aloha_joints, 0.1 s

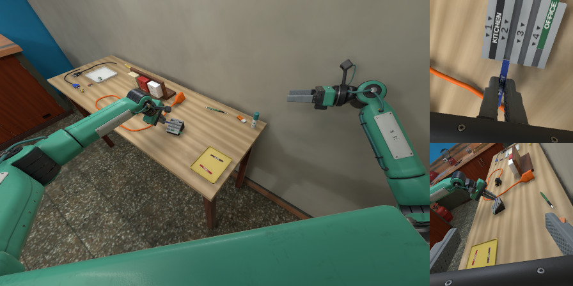R joints 12 54 8 106 -67 64 -27, 578 -370 275, 51 82 -25, 74 -57 -36, 110. L joints 67 29 -75 73 -117 63 -76, 776 154 47, 38 -19 -90, -79 45 -43, 8. Torso joints 635. Camera 130 -14 620, 62 -10 -78, -16 -99 0
[1.175, 0.503, -1.311, 1.266, -2.043, 1.095, -1.323, 0.07, 0.202, 0.940, 0.146, 1.844, -1.167, 1.113, -0.473, 1.00, 0.635]

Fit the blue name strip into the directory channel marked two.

[1.175, 0.500, -1.312, 1.271, -2.048, 1.097, -1.314, 0.07, 0.202, 0.940, 0.146, 1.844, -1.167, 1.114, -0.473, 1.00, 0.635]
